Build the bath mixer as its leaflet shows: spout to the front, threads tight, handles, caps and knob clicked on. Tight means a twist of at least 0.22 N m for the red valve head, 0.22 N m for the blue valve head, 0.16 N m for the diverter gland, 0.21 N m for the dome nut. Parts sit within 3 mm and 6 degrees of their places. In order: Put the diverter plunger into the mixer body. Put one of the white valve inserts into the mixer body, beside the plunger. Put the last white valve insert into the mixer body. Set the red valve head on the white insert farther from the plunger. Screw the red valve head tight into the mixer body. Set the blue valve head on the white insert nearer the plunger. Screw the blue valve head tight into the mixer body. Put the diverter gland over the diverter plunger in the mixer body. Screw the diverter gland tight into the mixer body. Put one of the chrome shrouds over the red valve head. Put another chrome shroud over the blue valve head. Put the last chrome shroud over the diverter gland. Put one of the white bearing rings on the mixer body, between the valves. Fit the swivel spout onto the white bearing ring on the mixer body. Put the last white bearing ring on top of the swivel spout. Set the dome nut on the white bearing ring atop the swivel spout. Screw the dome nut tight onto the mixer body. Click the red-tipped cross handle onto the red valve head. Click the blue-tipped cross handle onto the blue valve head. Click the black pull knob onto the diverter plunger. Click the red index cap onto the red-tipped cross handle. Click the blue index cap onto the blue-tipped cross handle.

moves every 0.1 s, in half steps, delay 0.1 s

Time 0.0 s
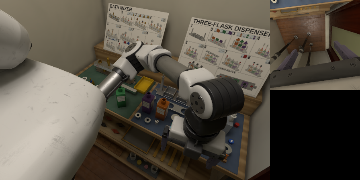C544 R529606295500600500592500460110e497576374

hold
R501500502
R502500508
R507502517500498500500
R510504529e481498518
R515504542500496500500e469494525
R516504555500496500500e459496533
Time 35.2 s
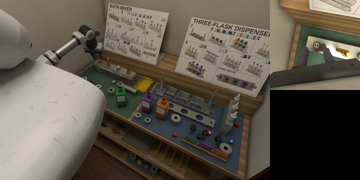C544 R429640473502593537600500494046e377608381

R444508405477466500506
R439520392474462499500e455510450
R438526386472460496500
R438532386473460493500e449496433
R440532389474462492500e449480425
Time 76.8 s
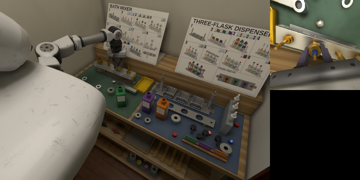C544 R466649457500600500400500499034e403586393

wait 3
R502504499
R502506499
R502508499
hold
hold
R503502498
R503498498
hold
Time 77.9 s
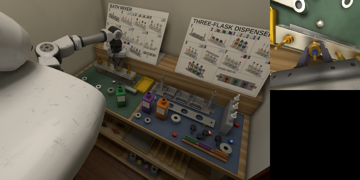C544 R466649457500600500400500499034e403586393

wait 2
R505502497
R505506497
R505508497
R503510498
R500500500500500500500
R502500499
hold
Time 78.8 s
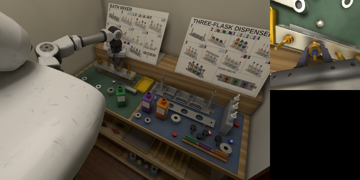C544 R466649457499600501400499499034e403586393

R503500498
hold
hold
R505504497
R505506497
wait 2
R505508497
hold
R503508498
R502508499
R500508500
hold
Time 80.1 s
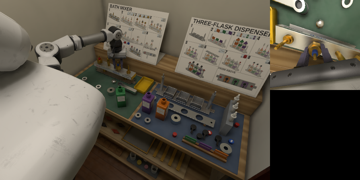C544 R466649457500600501400500499034e403586393

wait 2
R502506499
hold
R501508497
R499508498
R498508501
R501508502
R503506501
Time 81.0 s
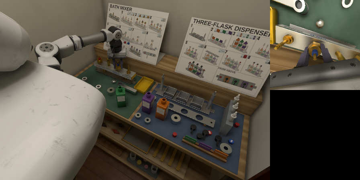C544 R466649457500600501400500499034e403586393

hold
R503508501
hold
R506508499
hold
R503508498
R504508495
hold
R503506494
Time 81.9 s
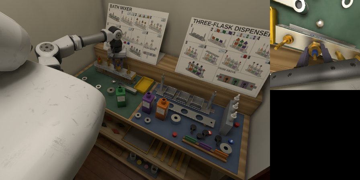C544 R466649457499600501400499499034e403586393

R501506495
R501508495497502499500
R500508493
R500508496
R498508497
hold
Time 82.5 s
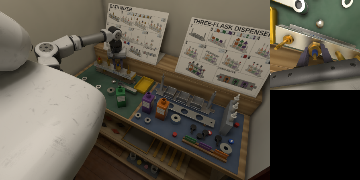C544 R466649457500600501400500499034e402586393

R499506498
R498508501
R499508503
hold
R502508503
R503508505
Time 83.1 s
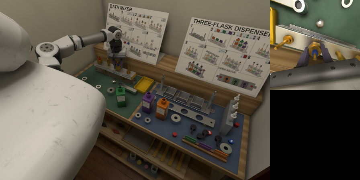C544 R466649457500600500400500500034e403586393

hold
R503508505
R506508503
hold
R509506504
R510508501
R509508499
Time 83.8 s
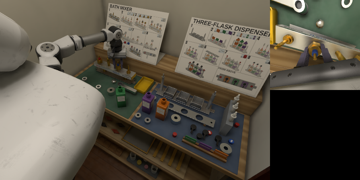C544 R466649457499600500400499499034e404586394

R508508498
R504506495
R502508496
R498508497499500498500
R498506497
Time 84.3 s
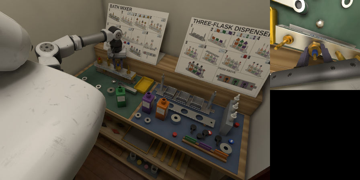C544 R466649457500600501400500499034e403586393

R497506499
R497508499
R497508502
R497508499
R498508497
R495508496
hold
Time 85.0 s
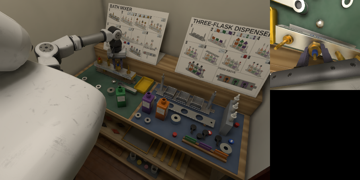C544 R466649457500600501400500499034e402586393

R493508492
hold
R500500500500500500500
hold
hold
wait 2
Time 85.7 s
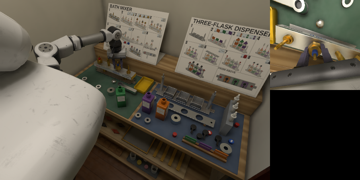C544 R466649457501600501400501499034e402586393

R499500498500508500500
R501500497498546501500
R502502496498588504500
R503502494498612504500
R501502495498616501500
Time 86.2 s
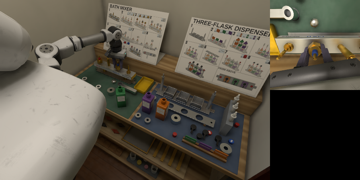C544 R466649457500600501413500550034e402588394

R500502493498616501500
R499502494498616501500
R499502494501618502500
R496502493501618502500
R497502495501616502500
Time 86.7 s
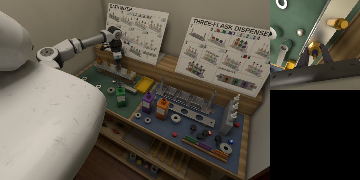C544 R466649457501600500500500600034e401593394

R497502495501616502500
R495502496501616502500
R495502496501618502500
R495502499503618501500
R495502499503616501500
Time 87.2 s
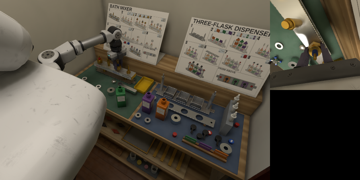C544 R466649457500600499582500558034e401596395

R496502500503616501500
R496502500503616501500
R497502502502616499500
R497502502502608499514
R497502502502570499500
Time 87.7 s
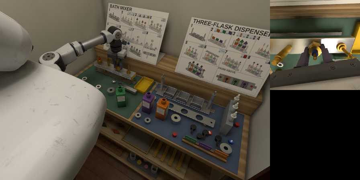C544 R466649457500600499587500451034e401599396

hold
hold
R497502502502500499500
hold
hold
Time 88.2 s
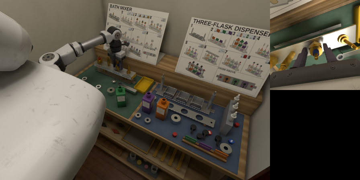C544 R465649457500600500580500441048e401599396

R501500502
hold
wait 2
R501500497500452500500
R504500495500404500500
R502500496500382500500
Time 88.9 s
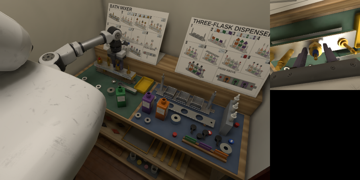C544 R466650457500600500592500461048e401599395

R502500499500380500500
R500500500499380498500
R500498500499380498500
R500498500499380498500
R500498500500380500500
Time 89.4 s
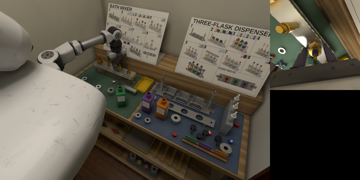C544 R466649457500600500570500571048e401595395

R500500500500382500500
R500500500500382500500
R500500500499380498500
R500498500499380498500
R498498501500380500500
